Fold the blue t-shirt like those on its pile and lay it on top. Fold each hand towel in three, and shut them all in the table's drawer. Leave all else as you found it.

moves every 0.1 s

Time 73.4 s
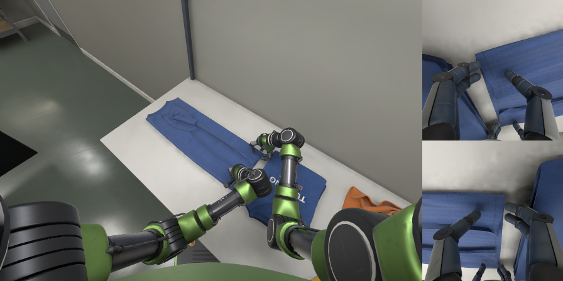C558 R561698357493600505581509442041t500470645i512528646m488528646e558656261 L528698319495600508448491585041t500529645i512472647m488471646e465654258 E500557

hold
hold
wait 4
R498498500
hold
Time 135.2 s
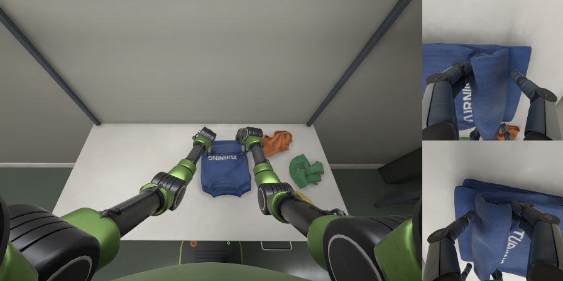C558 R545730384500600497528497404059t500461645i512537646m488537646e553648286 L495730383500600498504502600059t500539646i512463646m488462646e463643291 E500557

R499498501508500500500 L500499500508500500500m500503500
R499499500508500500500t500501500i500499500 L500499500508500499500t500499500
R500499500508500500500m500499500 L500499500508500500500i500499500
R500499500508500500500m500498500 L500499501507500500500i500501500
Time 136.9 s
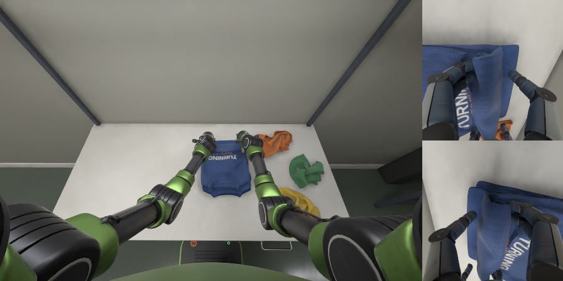C558 R545729387500598521528520406057t500462645i512536647m488536646e553652276 L495729386500598520504480598056t500537645i512464647m488464646e461648283 E500557

R499494508 L499494509501497499500
R499492511501500500500 L500492511501496499500
R499491513 L500490514501496499500
R500490514 L499490514502496499500
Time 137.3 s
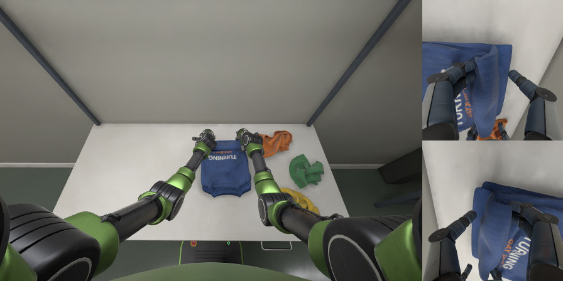C558 R545727391500598521528521406057t500462645i512536647m488536646e553651279 L495727389500598521500479598056t500537645i512464647m488464646e462646286 E500557

R500491514502500500500 L499491514
R499492514 L499492514502498500500
R499493515503500500500 L499493514502499500500
R499493515 L499494515502500500500
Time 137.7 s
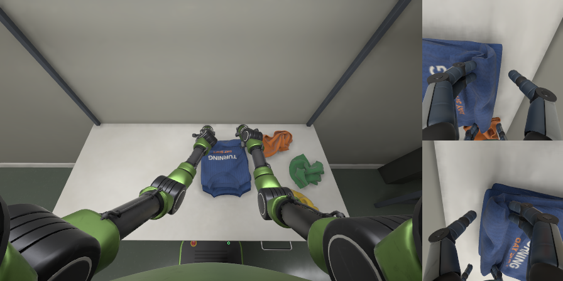C558 R545725396500597523528522407057t500462645i512536647m488536646e553649283 L495725394500597523497477597056t500537645i512464647m488464646e463644290 E500557

R499495515502500499500 L499495515503500500500
R499496516503500500500 L499496516
R498499516 L499498516503500500500
R499500516503500500500 L499499516
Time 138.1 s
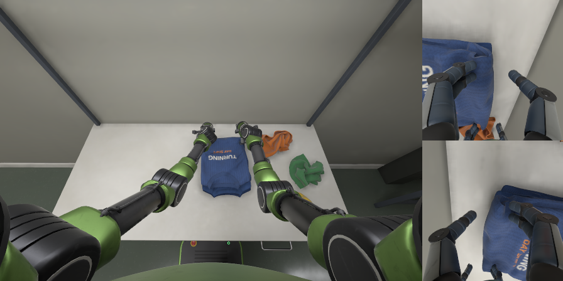C558 R545724401500597526528525407057t500462645i512536647m488536646e552646288 L495724400500597526497474597056t500537645i512464647m488464646e464640295 E500557

R499501516 L498501515502500500500
R499501515502500500500 L498501515502500500500
R499501512502500500500 L499501513502500500500
R499500509 L499500509
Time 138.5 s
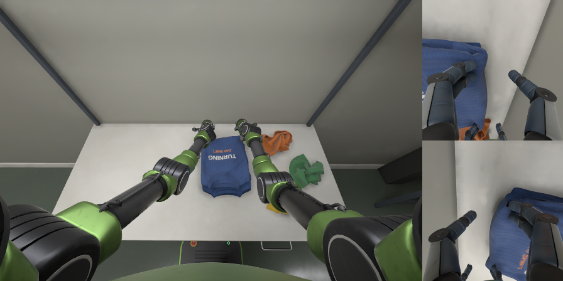C558 R544725407500596528528527408057t500462645i512536647m488536646e552642295 L494725406500596528497472596056t500537645i512464647m488464646e467634303 E500557

L500499504
hold
L499498498
hold
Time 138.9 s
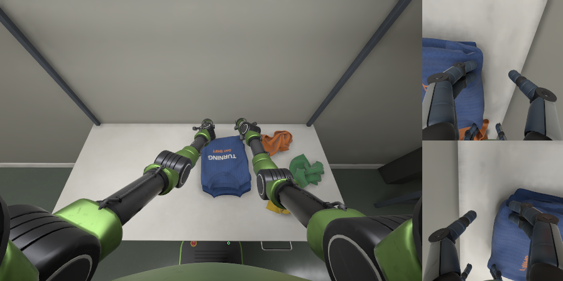C558 R544725408500596529528527408057t500462645i512536647m488536646e552641296 L495725407500596529497471596056t500537645i512464647m488464646e468631306 E500557

R500499499
R500499499
hold
hold
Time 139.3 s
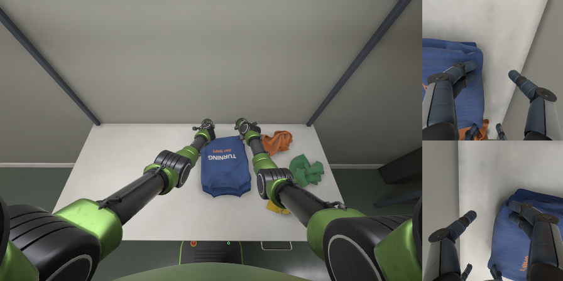C558 R544725409500596529528528408057t500462645i512536647m488536646e552641297 L494725407500596529497471596056t500537645i512464647m488464646e468630306 E500557

hold
hold
R499498498
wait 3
R499492499 L496491500502500503500
R498484500 L493483502503500507500
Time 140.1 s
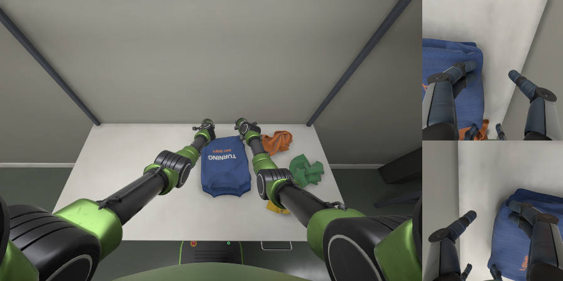C558 R544725408500596529528527408057t500462645i512536647m488536646e552641296 L494725408499596529498471596056t500537645i512464647m488464646e468631305 E500557

R498469499499500501500 L488467501503497510500
R500457495498500501500 L485455497503493510500
R503453487497501500500 L488452486501489503500
R506457480496501500500 L494456476499486495500
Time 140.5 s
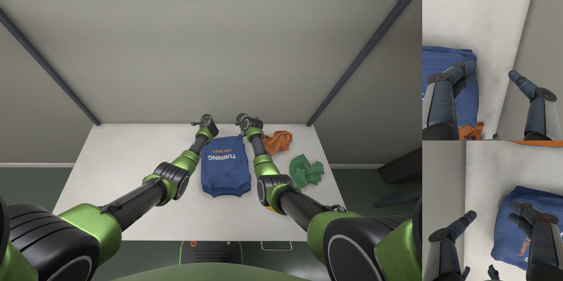C558 R544715408499596528528527408056t500462645i512536647m488536646e552645291 L491714408489594532496468595056t500537645i512464647m488464646e466638297 E500557

R506466475495500499500 L501465468497486487500
R506475474494499499500 L506474468496488484500
R504485481 L505485476496492487500
hold
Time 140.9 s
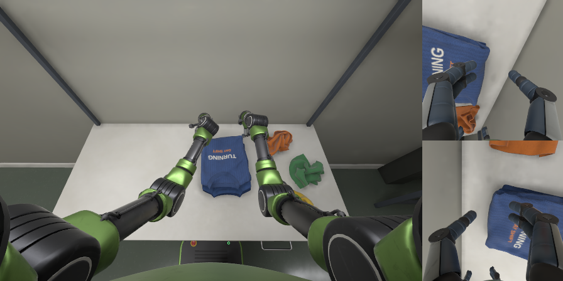C558 R546703400500598522529521406056t500462645i512536647m488536646e553648285 L491702398499596527477473593056t500537645i512464647m488464646e462645287 E500557

R500497496
hold
R499499499
hold
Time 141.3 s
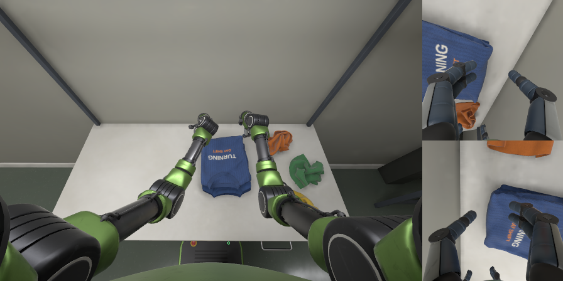C558 R547703399500598521529520406056t500462645i512536647m488536646e553648284 L491702397501597526475475593056t500537645i512464647m488464646e461646286 E500557

L500498498
R500498498t500504500i500496500m500496500 L501498497500499499500t500496500i500505500m500504500
R502497493499500500500t500505500i500495500m500495500 L504495493500496494500t500495500m500505500
R504495488498499500500t500505500i500495500m500495500 L507492489499492487500t500495500i500505500
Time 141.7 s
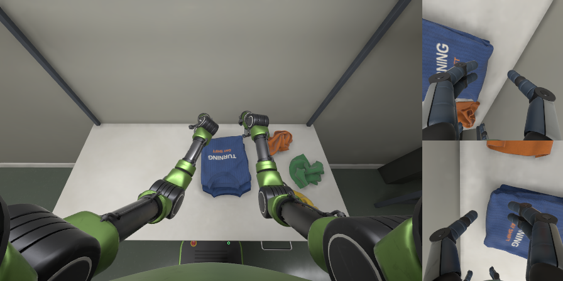C558 R547702399500598521529520406051t500465645i512534647m488533646e553649284 L492702397502597526473475593050t500534645i512467647m488467646e461646286 E500557

R505495485498499500500m500498500 L509490488499490482500i500503499
R506496485498499499500t500511497i500491498m500492498 L509489489499488481500t500490498i500508498m500507499
R507497486498499499500t500504499i500497499m500497499 L509489492500488481500t500497500i500503500m500502500
R507497488498499499500t500499500i500501500m500500501 L509489494500487481500t500501500i500499500
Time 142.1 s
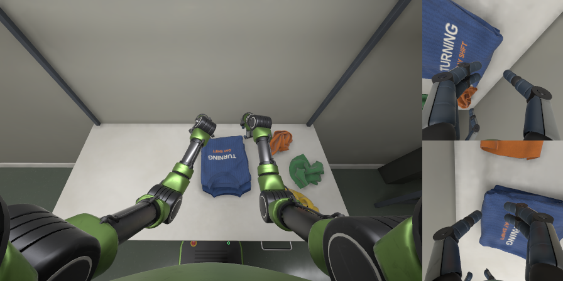C558 R549701394501598518530517406036t500474644i512527646m488527645e554650280 L496698393519595527457484589037t500527645i512474646m488472646e459648283 E500557

R507499489498499500500t500495502i500503501 L509489496500487480500t500504501
R507499489498499500500t500497501m500502501 L508488497500487480500i500497500
R507499489498499500500 L507487498500487481500
R507499489 L506487498500487481500
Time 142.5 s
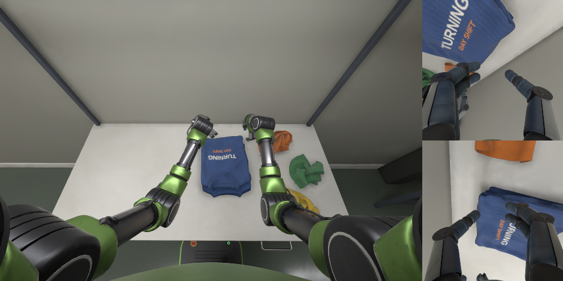C558 R551701390501599516531515406043t500469645i512530647m488530647e555651278 L499695392536588531441495581043t500531646i512470646m488471646e458649280 E500557

R507499489498499499500 L506486499500486481500
R507499489 L506486499500486481500
R506499490 L505486500500486482500
R506500490499499500500 L504485501500486482500
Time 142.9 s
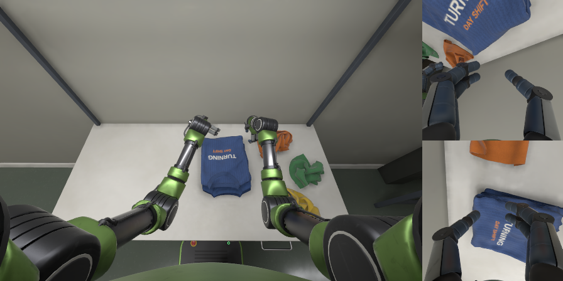C558 R554701387501599514532513406043t500469645i512530647m488530647e555652276 L502690393549579538429510570043t500531646i512470646m488471646e456650278 E500557

R506500490499499500500 L502485501500486482500
R507499490498499500500 L502484501500486481500
R507499490 L501485501500486481500
R507499490499499500500 L500484502500486481500
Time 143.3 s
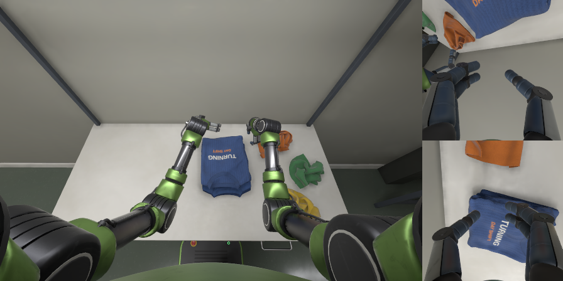C558 R556701384501599513533512406043t500469645i512530647m488530647e556652274 L503685394558567546423526558043t500531646i512470646m488471646e455651276 E500557

R506500490499499500500 L499485502499486482500
R506500490499498499500 L498484502499486482500
R506499491 L497484502499486482500
R506499490499499500500 L496485502499486482500
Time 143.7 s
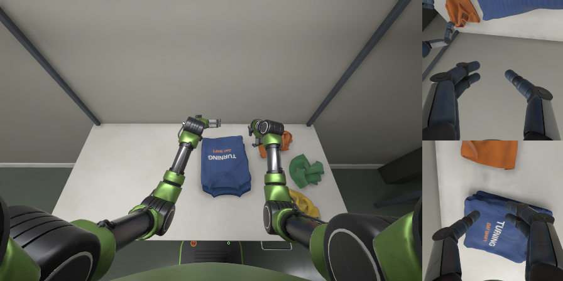C558 R558701381501599512535511407043t500469645i512530647m488530647e556653272 L503679395562555556422544544043t500531646i512470646m488471646e454652275 E500557

R506499490499499500500 L495485502499486482500
R506500490498499500500 L493485502499486482500
R506500490 L492486502499486482500
R505499490499499500500 L492486502498486482500
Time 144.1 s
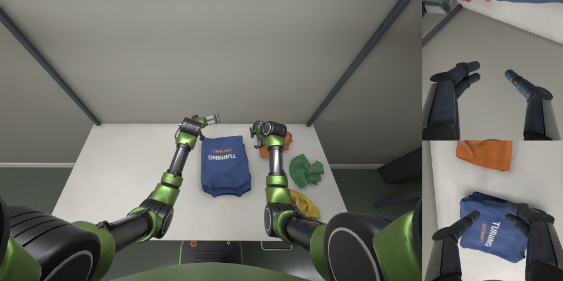C558 R560701378501599510536509407043t500469645i512530647m488530647e557654270 L501674396562543566426560531043t500531646i512470646m488471646e453653273 E500557

R505499490499499500500 L492486501498485482500
R505499490499498500500 L491486501498485482500
R506499490 L490487500498485482500
R506499490499499499500 L488489500498485482500
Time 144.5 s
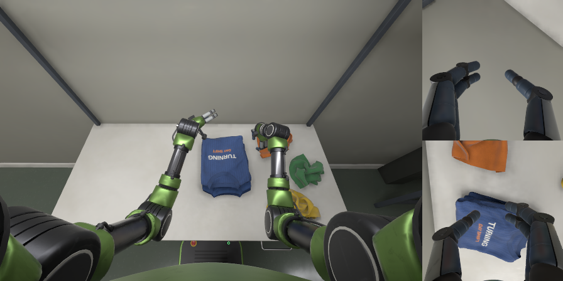C558 R562701375501600509537508408043t500469645i512530647m488530647e557654268 L498670397558532575437576517043t500531646i512470646m488471646e452653271 E500557

R505499490499499499500 L488489500498486482500
R505499490 L487490499497486482500
R505499489499498500500 L487491499497486482500
R505499489 L486492498497485482500
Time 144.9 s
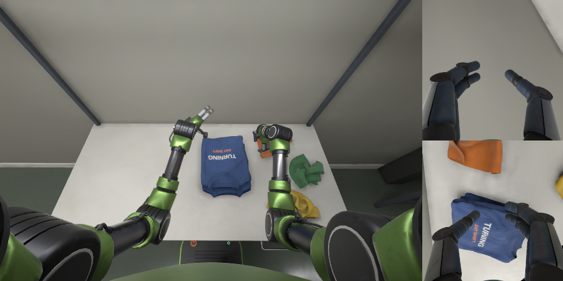C558 R564701372501600508539507408043t500469645i512530647m488530647e557655266 L493666398550523584453588504043t500531646i512470646m488471646e450654269 E500557

R505499489499498500500 L486493497496485483500
R505498489 L485494496496485483500
R504498489499498500500 L485494495496485483500
R504498489 L485496495496485483500
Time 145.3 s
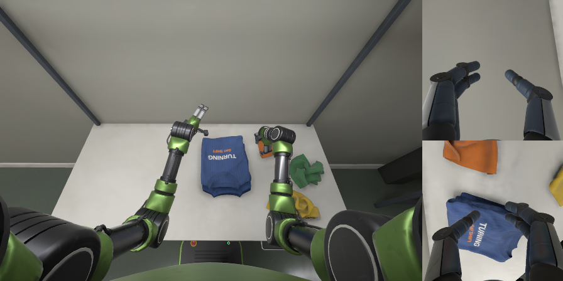C558 R566701368501600507540506409043t500469645i512530647m488530647e557655263 L488664397538518591472596493043t500531646i512470646m488471646e449655266 E500557

R504498488499498500500 L485498493495486483500
R504498488 L486499493495487483500
R503498491499499500500 L490500494497490488500
hold
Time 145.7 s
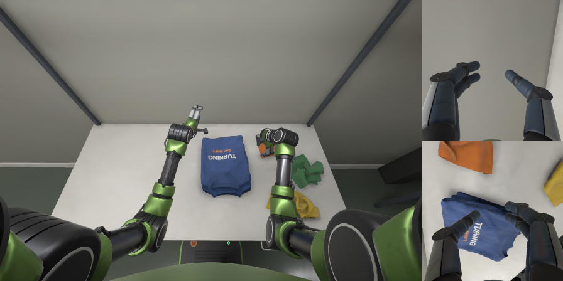C558 R567701365501600506542505409043t500469645i512530647m488530647e557656261 L484664396527517595492599485043t500531646i512470646m488471646e448655264 E500557

hold
hold
hold
hold
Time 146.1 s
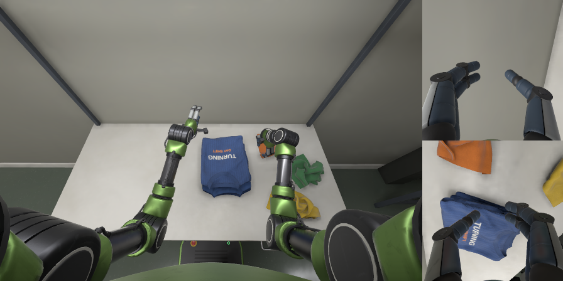C558 R568700365501600506542505409043t500469645i512530647m488530647e557656261 L483664395526517595494599485043t500531646i512470646m488471646e448655263 E500557

L499499499
R500499500
hold
hold
R500500499
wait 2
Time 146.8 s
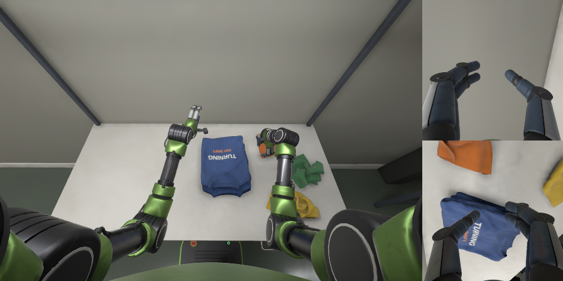C558 R568701365501600506542505409043t500469645i512530647m488530647e557656261 L483664395526517595494599485043t500531646i512470646m488471646e448655263 E500557

R501499495 L495500495498496494500
R502498491499499500500 L490501492496491489500
R503497488499498500500 L487503489494487484500
R503496487499498500500 L486504488493486483500
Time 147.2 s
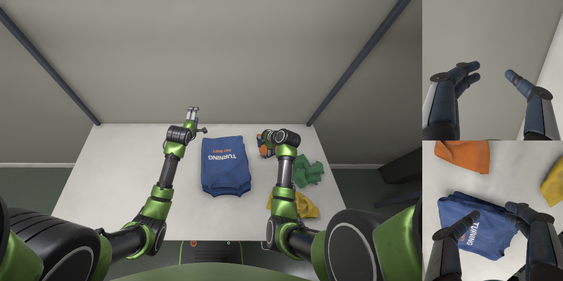C558 R569700362501600505543504410043t500469645i512530647m488530647e557656260 L480664393518518597508598480043t500531646i512470646m488471646e448656261 E500557

R503496487499498500500 L486505487493485483500
R503497487499498500500 L486507487493485483500
R504497488499498500500 L487508486493485484500
R504497487499498500500 L487508485492486484500
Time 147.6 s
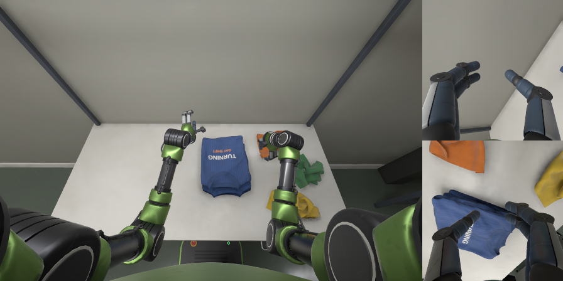C558 R570699358501600504545503411043t500469645i512530647m488530647e557656258 L475667389505524597530592475043t500531646i512470646m488471646e447656258 E500557

R503496487499498500500 L487509484492486484500
R503496487499498500500 L488510483492486484500
R503496487499498500500 L488510482492485484500
R503496487499498500500 L489511481491485484500
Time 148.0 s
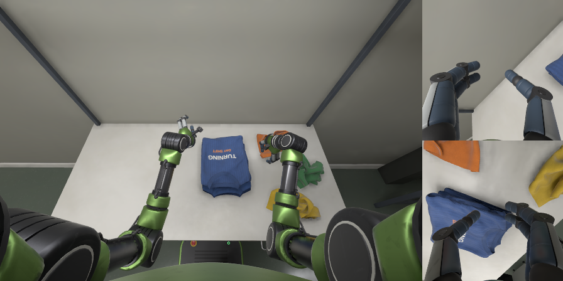C558 R571698354501600503548502412043t500469645i512530647m488530647e557657255 L471671384494534594551582473043t500531646i512470646m488471646e446657254 E500557

R502496487500498500500 L489512480491485485500
R502497487499497500500 L490512480490485485500
R502497487 L491513478490485485500
R503496487499498500500 L492513477490485485500
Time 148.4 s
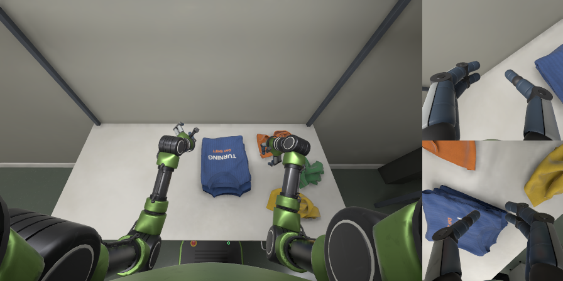C558 R572697350501600502550502413043t500469645i512530647m488530647e556657252 L467676377485547587569568475043t500531646i512470646m488471646e445657251 E500557

R502496487499498500500 L493513476490485486500
R502496487500497500500 L494514476490486486500
R502496487500497500500 L495515475489486486500
R502496486499497500500 L496514474489485486500
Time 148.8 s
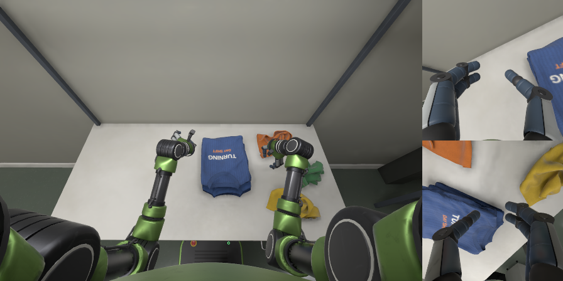C558 R573696346500600502553501415043t500469645i512530647m488530647e556657250 L465681369480560578583552481043t500531646i512470646m488471646e444657247 E500557

R502495487 L496514473488485486500
R501496487499498500500 L497514472488485486500
R501496487499498500500 L498514471488485487500
R501495487500497500500 L499514470488486487500
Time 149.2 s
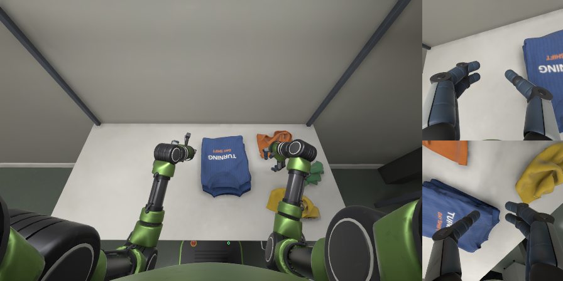C558 R573695342500600501555500416043t500469645i512530647m488530647e555657247 L464686359478573565593536491043t500531646i512470646m488471646e443657243 E500557

R501495487500497500500 L500514469488486487500
R501495487500497500500 L501513469487486487500
R501496487 L502513468487485488500
R501496487499498500500 L503512468486485488500
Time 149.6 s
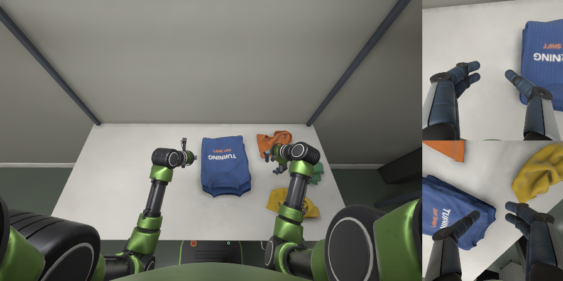C558 R574693338500600501557500418043t500469645i512530647m488530647e554657245 L465691349480585549598521503043t500531646i512470646m488471646e442657238 E500557

R501495487499498500500 L504512467486485488500
R501495487499497500500 L504511467486486488500
R501495487500497500500 L505510467486486489500
R500495487500497500500 L506509466485486489500
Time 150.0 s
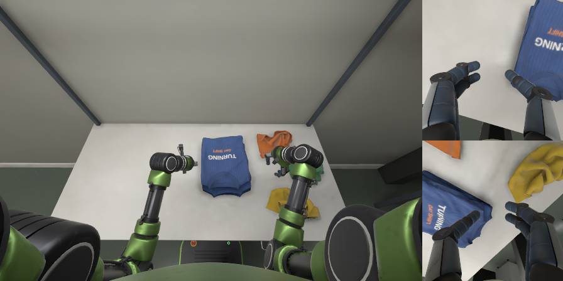C558 R574692334500600500560500420043t500469645i512530647m488530647e553657242 L466695337485594531598510517043t500531646i512470646m488471646e441656234 E500557

R500495487500497500500 L507508465485485490500
R500495487 L508507465485485490500
R500495488500497500500 L508507465485486490500
R500495487 L509506467485487490500
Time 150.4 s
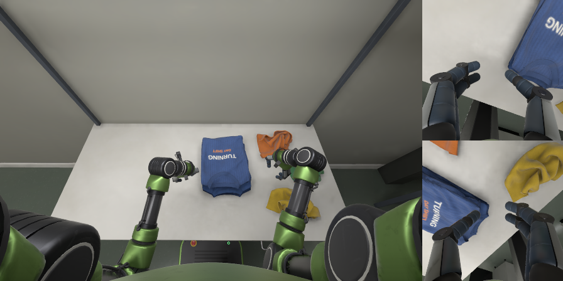C558 R574690330500600500562500422043t500469645i512530647m488530647e552657240 L469698325493599512595502532043t500531646i512470646m488471646e441656230 E500557

R500496489499498500500 L508504471487488492500
R500496491500498500500 L506503477490491494500
L504501485494494496500
hold
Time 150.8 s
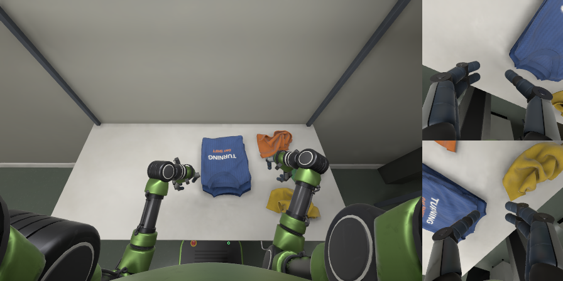C558 R574689328500600500564500423043t500469645i512530647m488530647e551657238 L471699318500600501591500542043t500531646i512470646m488471646e440655226 E500557

hold
hold
hold
B499498500
B498491500
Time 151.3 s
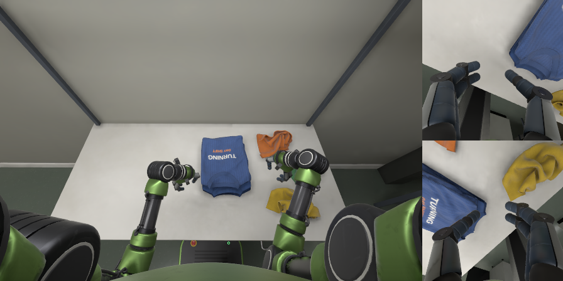C558 R574689327500600500564500423043t500469645i512530647m488530647e551657238 L472699318500600500591500542043t500531646i512470646m488471646e440655226 E500557

B495481500
B492471500
B490462500
B488454501
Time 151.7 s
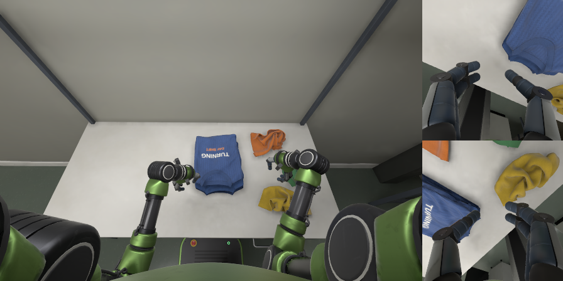C558 R575689327500600500564500423043t500469645i512530647m488530647e550657239 L473699317500600500591500542043t500531646i512470646m488471646e439655226 E500557

B486447501
B484442500
B484438500
B483436501
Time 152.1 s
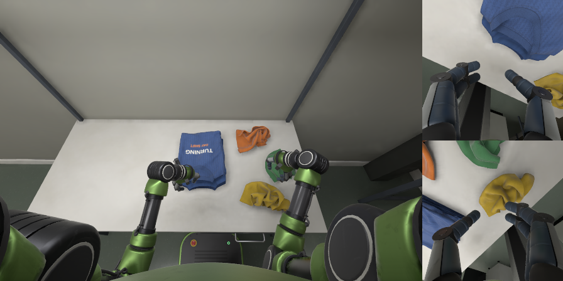C558 R574689328500600500564500423043t500469645i512530647m488530647e548657239 L472699318500600500591500542043t500531646i512470646m488471646e437655227 E500557

B483435501
B483436500
B483439500
B484443500
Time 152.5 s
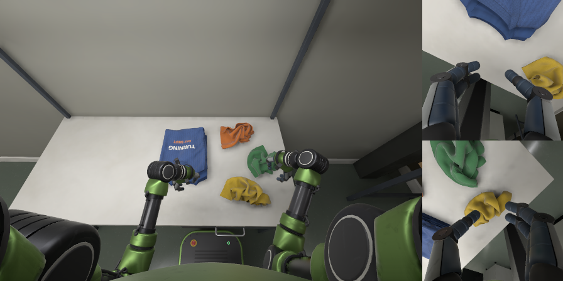C558 R574690328500600500564500423043t500469645i512530647m488530647e547657239 L471699318500600500591500542043t500531646i512470646m488471646e436655227 E500557

B486448501
B488455501
B490464500
B493473500
